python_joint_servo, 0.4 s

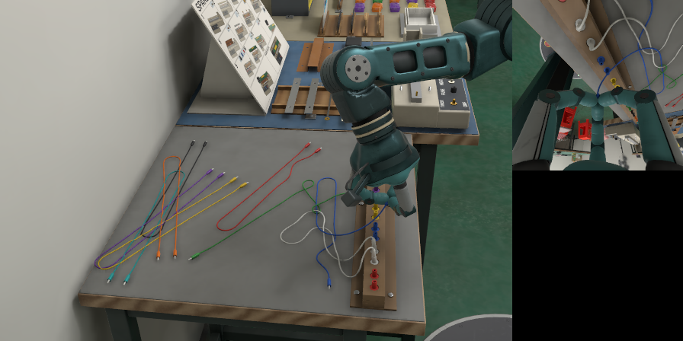R joints -26 12 80 29 -107 97, 339 149 85, -16 -31 -94, 51 -84 19, 1, tips 0 -9 137, 9 5 137, -6 3 135. Torso joints 833. Base. Camera 390 978 677, 16 -83 -54, -99 -16 -6
arm.servo_j([-0.455, 0.213, 1.390, 0.510, -1.875, 1.700])
arm.gripper.move(0.001)
arm.move_thumb(0.000, -0.009, 0.137)
arm.move_index(0.009, 0.005, 0.137)
arm.move_middle(-0.006, 0.003, 0.135)
torso.move(0.833)
base.move(0.000, 0.000, 0.000)

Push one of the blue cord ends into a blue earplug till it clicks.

arm.servo_j([-0.449, 0.214, 1.339, 0.523, -1.845, 1.791])
arm.gripper.move(0.000)
arm.move_thumb(0.000, -0.004, 0.133)
arm.move_index(0.001, 0.001, 0.131)
arm.move_middle(0.000, 0.000, 0.131)
